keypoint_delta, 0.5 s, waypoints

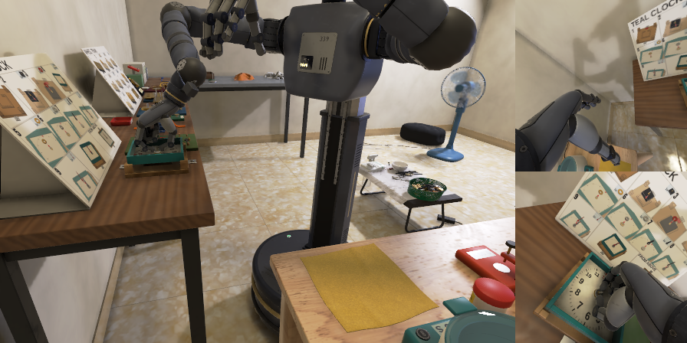R -257 272 734, 0 100 0, -94 0 -34, 4, tips 18 33 107, 18 59 109, 7 45 69, -10 41 63, -22 41 56. L -35 13 526, 0 100 0, 69 0 72, 96, tips 15 12 123, 21 -106 124, 4 -106 125, -13 -107 122, -28 -104 102. Base. Camera 1166, 1 40 92, 100 -2 0

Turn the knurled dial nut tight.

R500501499505500501497500498t491499499i507503500m500500500r500500500l500500500 L500500500 B500500500
